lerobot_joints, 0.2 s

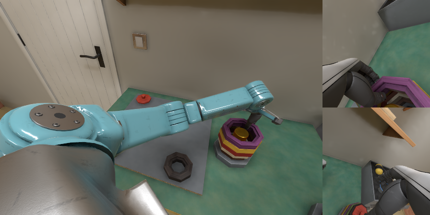R joints 115 19 -67 80 70 -103 55, 540 -89 520, 0 0 -100, 100 0 0, 96, tips 15 -12 123, 21 106 124, 4 106 125. L joints 61 15 -41 63 23 -75 34, 658 185 145, -5 0 -100, -99 -11 5, 17, tips 15 -31 124, 22 -62 125, 5 -63 124. Torso joints 355. Base. Camera 102 67 619, 45 60 -66, 80 -60 0
{"right_j1.pos": 114.9, "right_j2.pos": 18.8, "right_j3.pos": -66.8, "right_j4.pos": 79.5, "right_j5.pos": 70.1, "right_j6.pos": -103.4, "right_j7.pos": 55.0, "right_grip.pos": 100, "right_thumb_x.pos": 15.0, "right_thumb_y.pos": -12.0, "right_thumb_z.pos": 123.1, "right_index_x.pos": 21.2, "right_index_y.pos": 105.6, "right_index_z.pos": 124.3, "right_middle_x.pos": 4.0, "right_middle_y.pos": 106.3, "right_middle_z.pos": 125.3, "left_j1.pos": 60.7, "left_j2.pos": 14.6, "left_j3.pos": -40.8, "left_j4.pos": 63.0, "left_j5.pos": 22.5, "left_j6.pos": -74.6, "left_j7.pos": 33.8, "left_grip.pos": 18, "left_thumb_x.pos": 15.0, "left_thumb_y.pos": -30.7, "left_thumb_z.pos": 124.1, "left_index_x.pos": 21.9, "left_index_y.pos": -62.4, "left_index_z.pos": 124.9, "left_middle_x.pos": 4.6, "left_middle_y.pos": -63.2, "left_middle_z.pos": 123.9, "t1.pos": 354.6, "forward.pos": 0.0, "left.pos": 0.0, "turn_left.pos": 0.0}

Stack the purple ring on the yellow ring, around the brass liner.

{"right_j1.pos": 114.9, "right_j2.pos": 18.7, "right_j3.pos": -66.8, "right_j4.pos": 79.4, "right_j5.pos": 70.1, "right_j6.pos": -103.4, "right_j7.pos": 55.0, "right_grip.pos": 100, "right_thumb_x.pos": 15.0, "right_thumb_y.pos": -12.0, "right_thumb_z.pos": 123.1, "right_index_x.pos": 21.2, "right_index_y.pos": 105.6, "right_index_z.pos": 124.3, "right_middle_x.pos": 4.0, "right_middle_y.pos": 106.3, "right_middle_z.pos": 125.3, "left_j1.pos": 60.7, "left_j2.pos": 14.6, "left_j3.pos": -40.8, "left_j4.pos": 62.8, "left_j5.pos": 22.7, "left_j6.pos": -74.9, "left_j7.pos": 33.6, "left_grip.pos": 19, "left_thumb_x.pos": 14.9, "left_thumb_y.pos": -29.3, "left_thumb_z.pos": 124.2, "left_index_x.pos": 22.3, "left_index_y.pos": -63.0, "left_index_z.pos": 124.9, "left_middle_x.pos": 4.6, "left_middle_y.pos": -64.3, "left_middle_z.pos": 123.9, "t1.pos": 354.4, "forward.pos": 0.0, "left.pos": -0.1, "turn_left.pos": 0.0}
